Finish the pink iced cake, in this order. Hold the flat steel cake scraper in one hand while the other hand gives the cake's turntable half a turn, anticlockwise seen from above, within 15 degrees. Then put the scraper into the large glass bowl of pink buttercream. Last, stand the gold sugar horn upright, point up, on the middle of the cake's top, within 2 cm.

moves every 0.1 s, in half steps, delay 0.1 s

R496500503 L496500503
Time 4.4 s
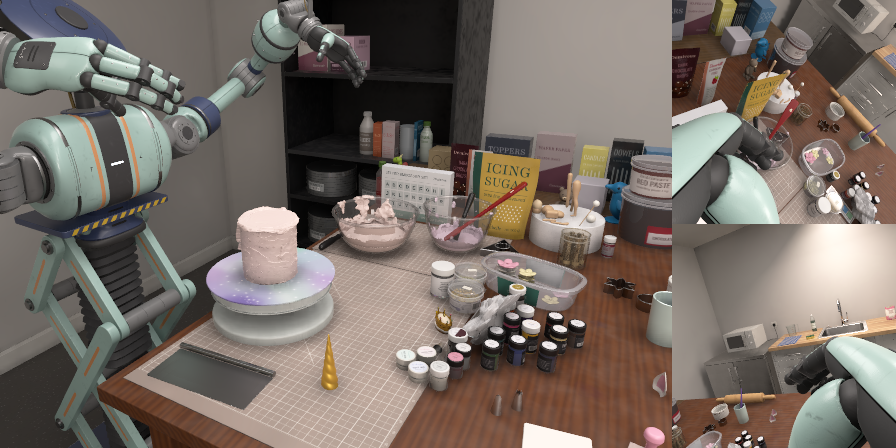C521 R444521410556559558582472449096t515488623i521606624m504606625r487607622e345566398 L504524571513552415414463465096t515512623i521394624m504394625r487393622e429538656

Rm500498500
Ri498500500m500481499r500489501
Ri496500500m500456485r500458494
Ri495500500m502444462r502436467
Rm502458456r503448447
Ri498500500m502481468r502476456
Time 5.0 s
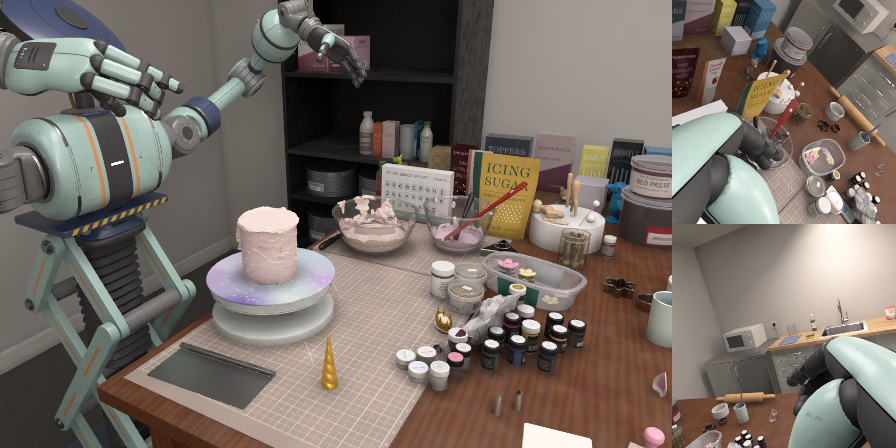C521 R444521410556558558582472449081t515488623i517606624m504562610r488564614e345566398 L504524571513552415414463465096t515512623i521394624m504394625r487393622e429538656

Rr501496478
Rm500499493r500499493
Ri499500500m500500495r500500495
R493504506505510504500t500503501i500496501r500501496
R485516508511524514500t500507501i500493501
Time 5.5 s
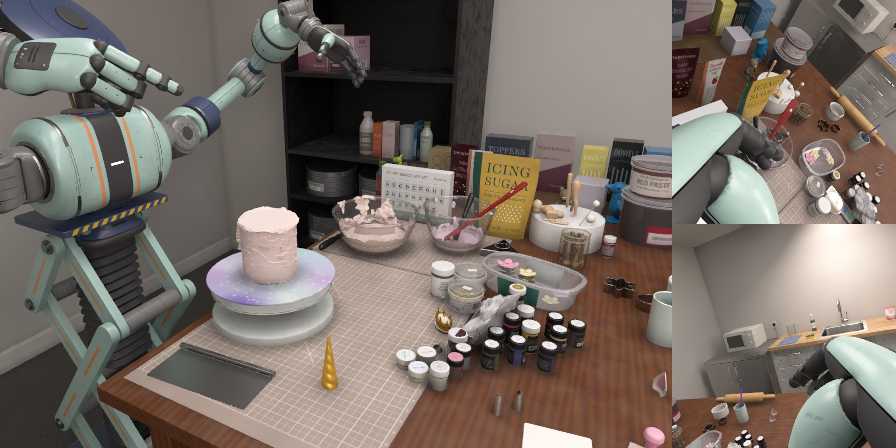C521 R444521410556558558582472449072t515488623i515605624m506543576r490539568e345566398 L504524571513552415414463465096t515512623i521394624m504394625r487393622e429538656

R476528513518540524500t500510501i500490501
R469538519523554531500t500511500i500490500
R468544521529562533500t500510499i500490496
R470546521530566534500t500509495i500490491
R477546520531566532500t500511488i500490487
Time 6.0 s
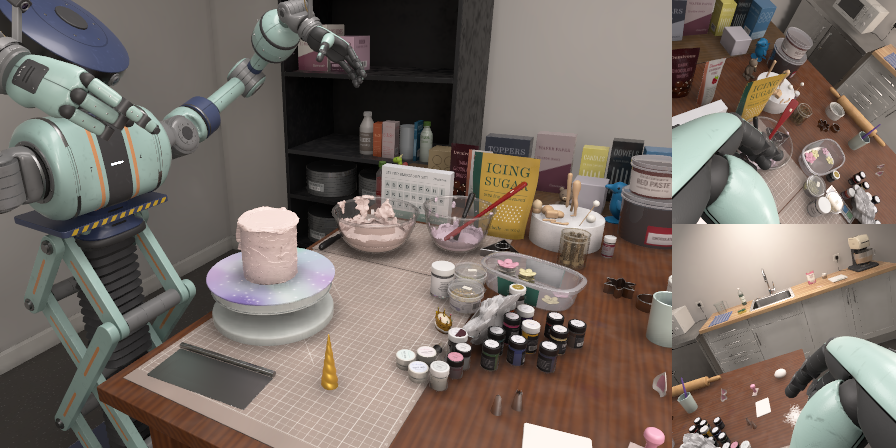C521 R439530413563563545558500419051t515501624i515590624m506544574r490540566e339563398 L504524571513552415414463465096t515512623i521394624m504394625r487393622e429538656

R480548519532568530500t501511484i501491486
R482548520535568529500t501509487i501491491e544460510
R481548522536568528500t500509493i501490496e532444513
R482546520535568525500t500509497i500497499e526440515
R486548520536570523500t500504499i500496500e527440517
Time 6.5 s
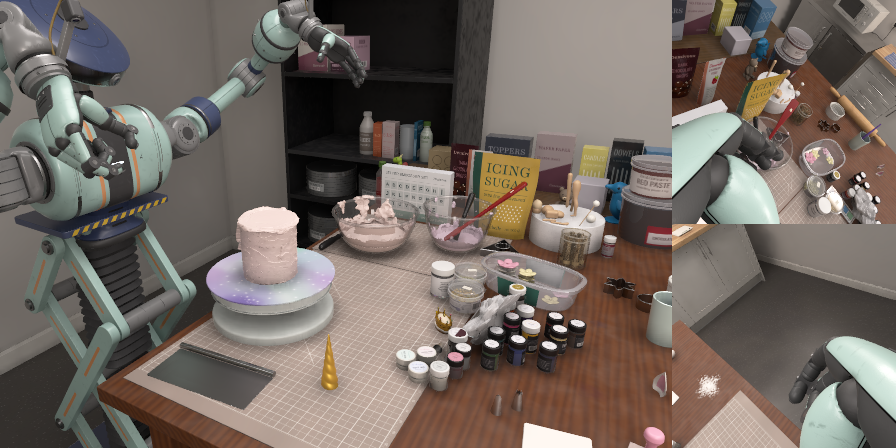C521 R435543417567570524497535406027t516517607i516574608m506544574r490540566e344553400 L504524571513552415414463465096t515512623i521394624m504394625r487393622e429538656

R492548518535570521500t500503500e528442520
R493550519535572521500e531442523
R496550518535572519500t500501500i500499500e531448523
R498548519534572516500t500499499i500498499e530450525
R499550517533572513500t501501499i501496499m500500498r500500498e531450528
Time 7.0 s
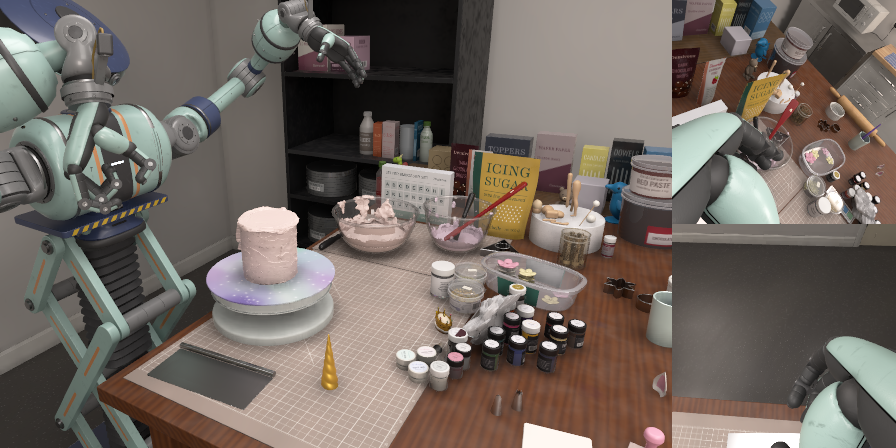C521 R432557420562578505437553443019t516523607i517571608m506543574r490540566e348537405 L504524571513552415414463465096t515512623i521394624m504394625r487393622e429538656

R501548516532574513500t500499500i500499500m501500500r501500500e535462525
R504548515532574511500t501501500i500501500m500500501r500500501e544490514
R507550514532574511500r500500501e548512505
R509552513531574510500t500501500e547522500
R509550513529574509500e543526498 L495500502
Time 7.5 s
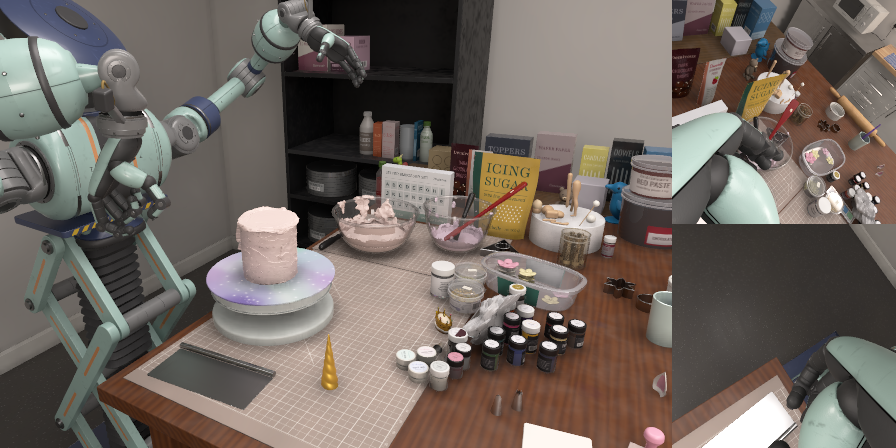C521 R433570424551585490415552512019t517523606i517570607m506543574r490540566e352530409 L504524571513552415414463465096t515512623i521394624m504394625r487393622e429538656

R511548514530576507500e537528497
R514548513528576506500
R516548512527576508500
R519548511527574508500
R522548510526576510500
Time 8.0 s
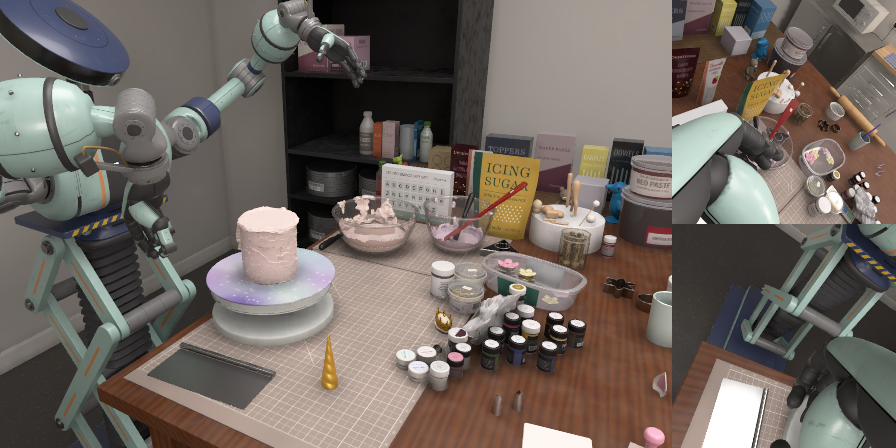C521 R437584426534592483443535575018t517524606i517570607m506543575r490540566e356536407 L504524571513552415414463465096t515512623i521394624m504394625r487393622e429538656

R524548511525576512500
R525548512525576514500
R526546510524574515500
R525548507524572515500
R523550507524568515500
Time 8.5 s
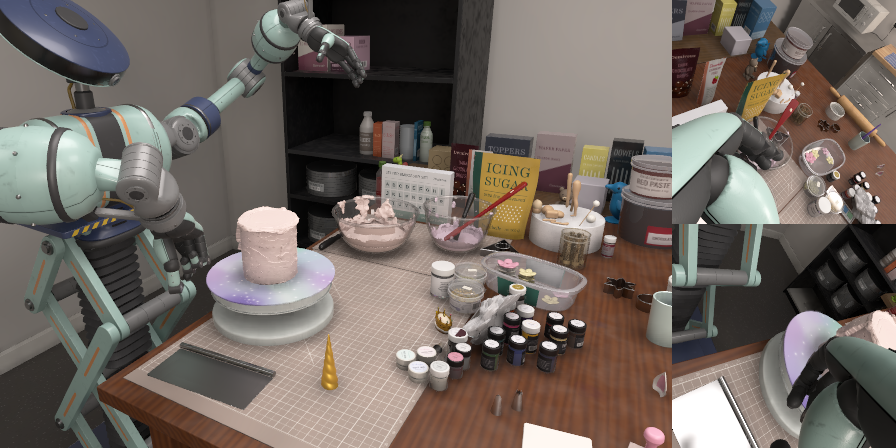C521 R443597429512599488504511599018t517524606i517570607m506543575r490540566e357543405 L504524571513552415414463465096t515512623i521394624m504394625r487393622e429538656

R518558504518554513500
R510564502512534508500
R503564504505516503500
R498560504
R496542503
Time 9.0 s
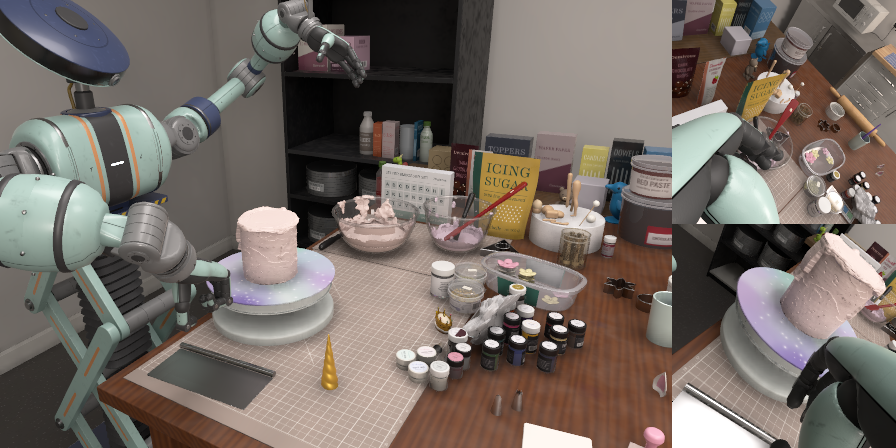C521 R448613430499600500543500590018t517524606i517570607m506543575r490540566e358550403 L504524571513552415414463465096t515512623i521394624m504394625r487393622e429538656

hold
hold
hold
hold
hold
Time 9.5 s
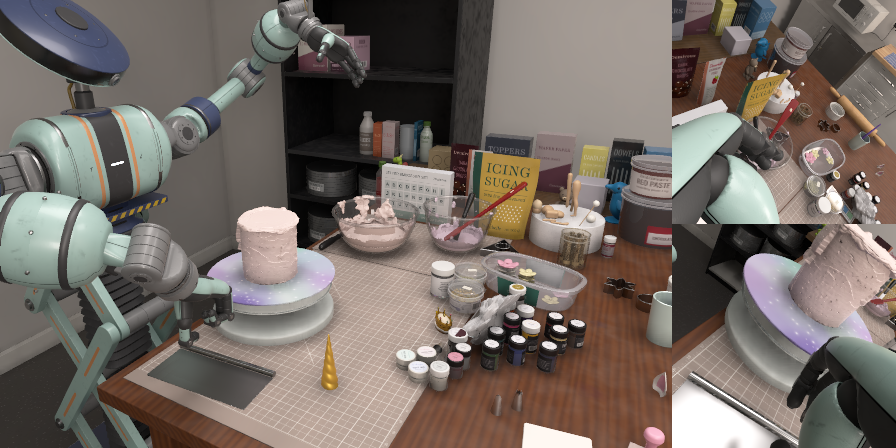C521 R448619430500600500543500590018t517524606i517570607m506543575r490540566e358553403 L504524571513552415414463465096t515512623i521394624m504394625r487393622e429538656

R495498502
R494496504
hold
hold
R497498501
hold
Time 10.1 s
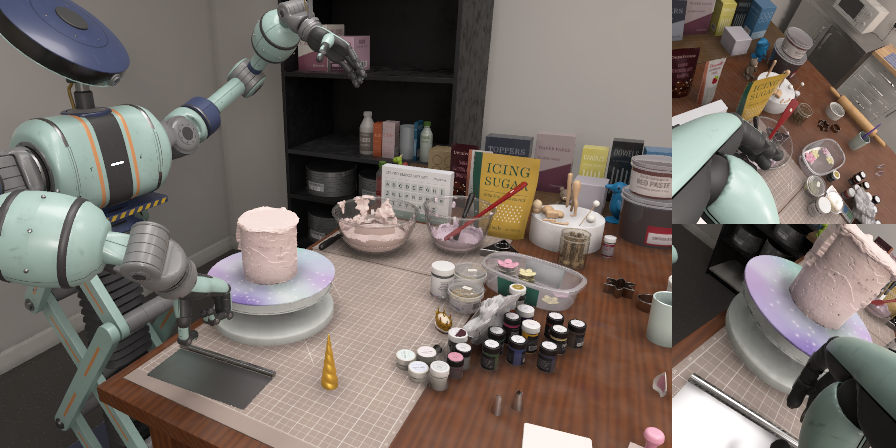C521 R447619431500600500543500590018t517524606i517570607m506543575r490540566e358553402 L504524571513552415414463465096t515512623i521394624m504394625r487393622e429538656

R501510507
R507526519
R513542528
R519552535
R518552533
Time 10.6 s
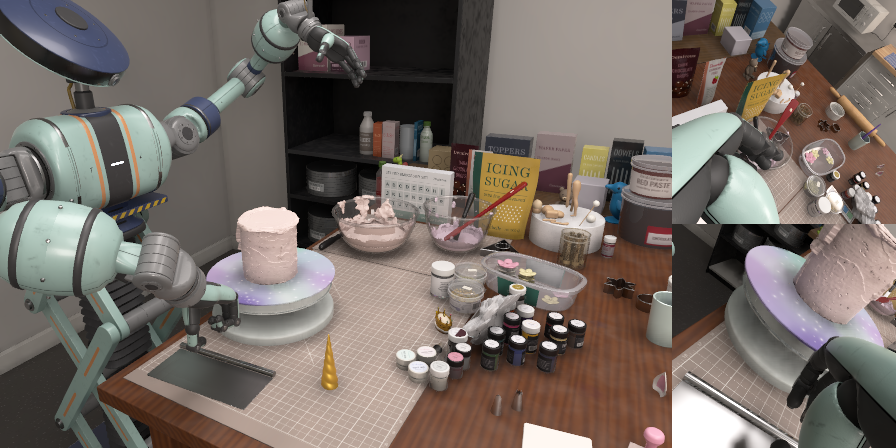C521 R450625434500600500543500590018t517524606i517570607m506543575r490540566e361554403 L504524571513552415414463465096t515512623i521394624m504394625r487393622e429538656

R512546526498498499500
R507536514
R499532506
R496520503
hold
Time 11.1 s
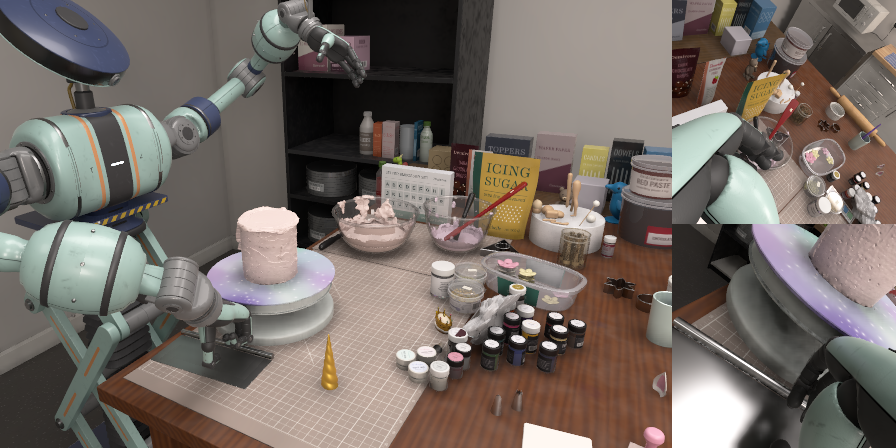C521 R453636439500600500542500591018t517524606i517570607m506543575r490540566e367559405 L504524571513552415414463465096t515512623i521394624m504394625r487393622e429538656

R497500501
hold
hold
R488494503
R471488504
R457484507500498500500
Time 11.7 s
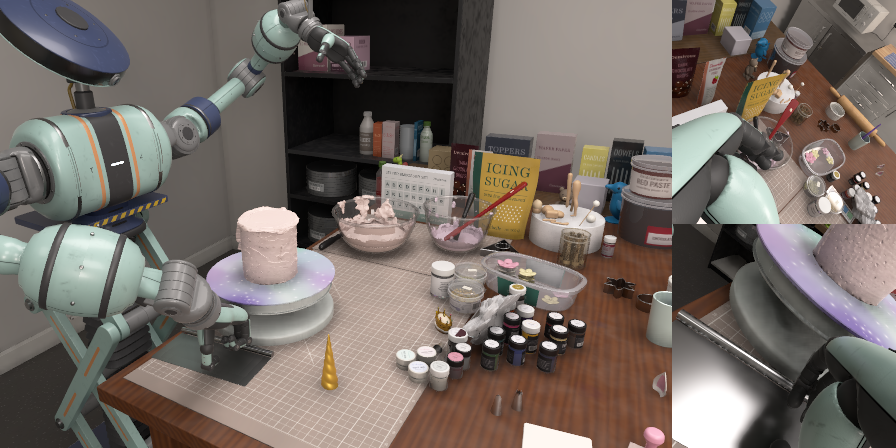C521 R451636439500600500542500591018t517524606i517570607m506543575r490540566e367560404 L504524571513552415414463465096t515512623i521394624m504394625r487393622e429538656

R448482507
R451482506
R461484504502498501500
R476490504
R488496503
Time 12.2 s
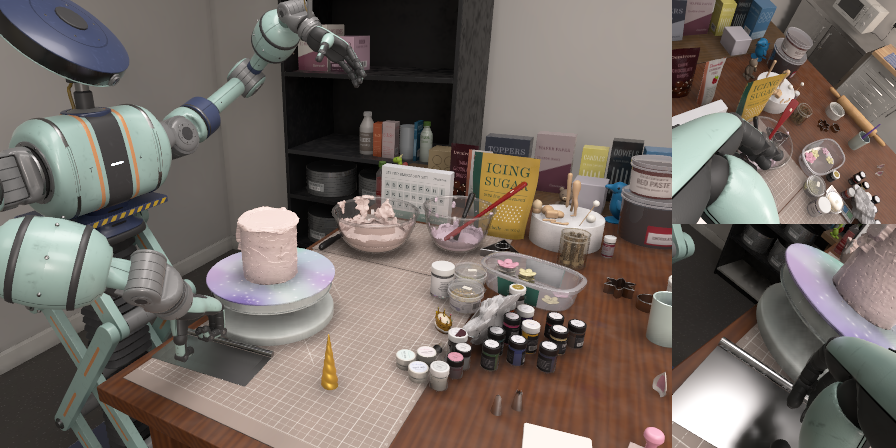C521 R441632440500600500541500591018t517524606i517570607m506543575r490540566e357557401 L504524571513552415414463465096t515512623i521394624m504394625r487393622e429538656

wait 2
Rm500498499
Rm500498503
Rm500502507
Rm499502507
Rm499503507
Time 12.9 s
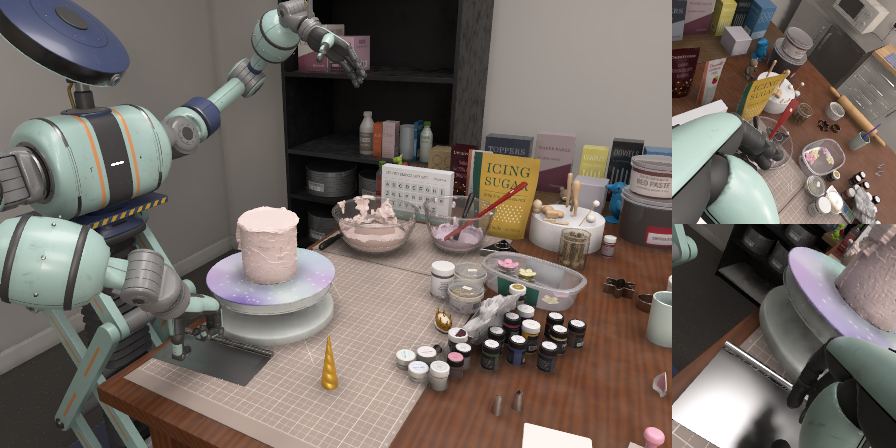C521 R440632440500600501541500591018t517524606i517570607m506543579r490540566e356557401 L504524571513552415414463465096t515512623i521394624m504394625r487393622e429538656

Rm499504507
Rm500504507
Rm500504507
Rm500505507
Rm500505507
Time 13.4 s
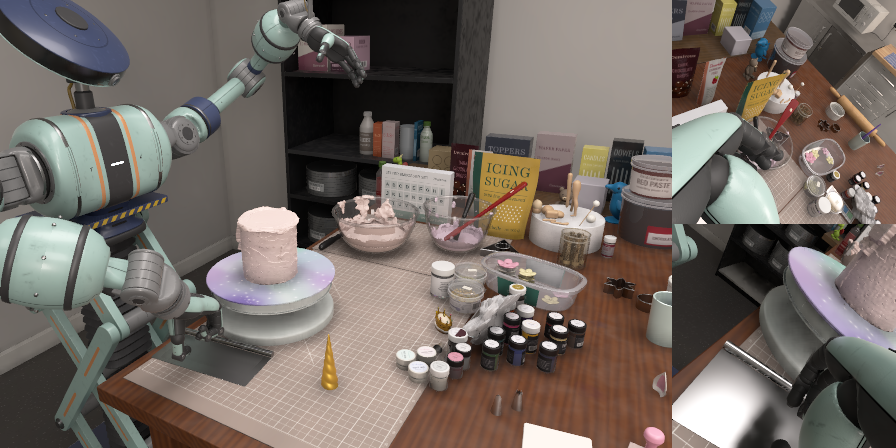C521 R440632440500600501541500591021t517524606i517571607m505547589r490540566e356557401 L504524571513552415414463465096t515512623i521394624m504394625r487393622e429538656

Rm500506507
Rm500506507
Ri498499500m500507507
Rm500503504
Rt513507503i499506504m500503506r500500501
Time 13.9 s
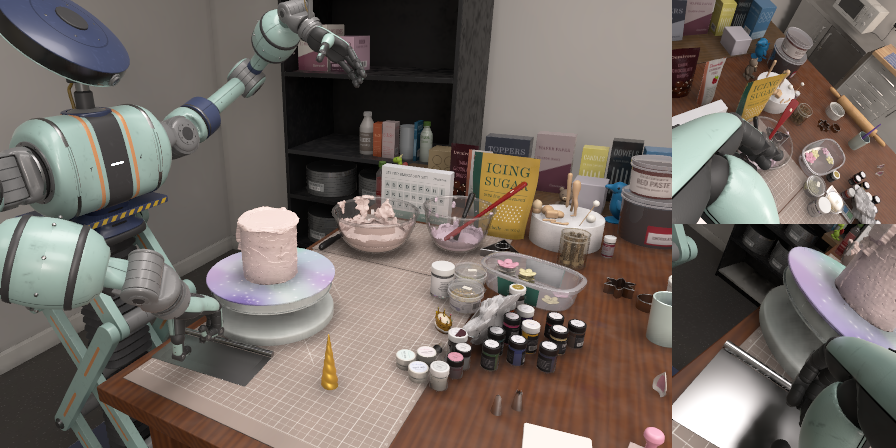C521 R440632440500600501541500591025t517524606i518571608m505555599r490540566e356557401 L504524571513552415414463465096t515512623i521394624m504394625r487393622e429538656

Rt536524501i498529509m499521519r500499516
Rt548543490i504555501m499556524r497525548
Rt537557475i506558489m500588501r493577547
Rt508558466i508542481m500572487r493598518
Rt491542472i506517489r496577488
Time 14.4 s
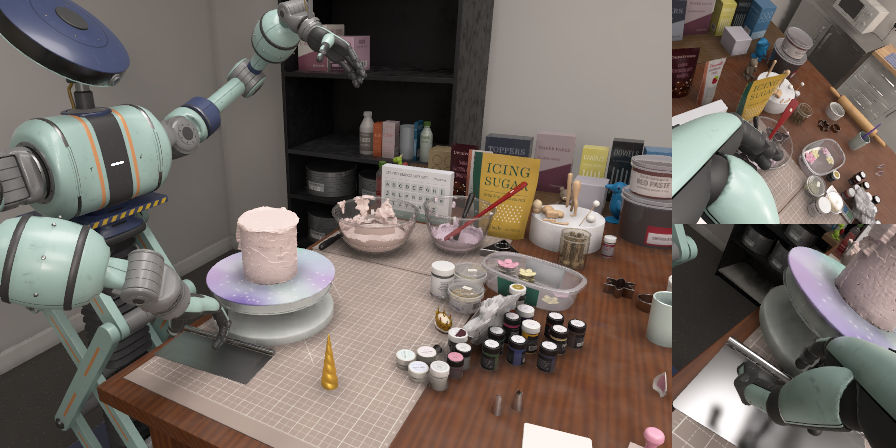C521 R440632440500600501541500591038t570572594i521630608m504620624r485585621e356557401 L504524571513552415414463465096t515512623i521394624m504394625r487393622e429538656

Rt489521486i504506495m500524484r499534482
Rt495503500i499491509m500513490r500510492
Rt497486510i492463524m499474505r500481512
Rt489471514i490430527m500428490r503433515
Rt477459509i494421515m501415460r506405483
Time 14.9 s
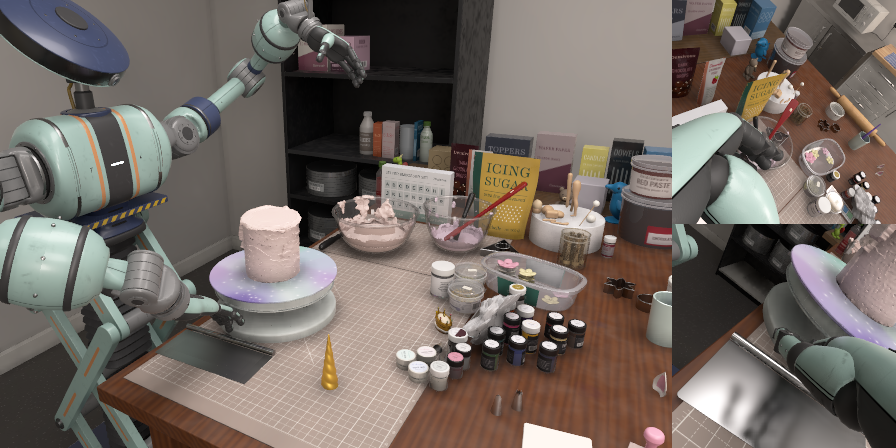C521 R440633440500600500541500591009t557595582i520619617m504619623r483629611e356557401 L504524571513552415414463465096t515512623i521394624m504394625r487393622e429538656

Rt468456497m502441454r507425450
Rt474468494i501476497m501481468
Rt486483494
Rt494494497i500498500m500499497r500500493
Rt497497498i500498499m500499498
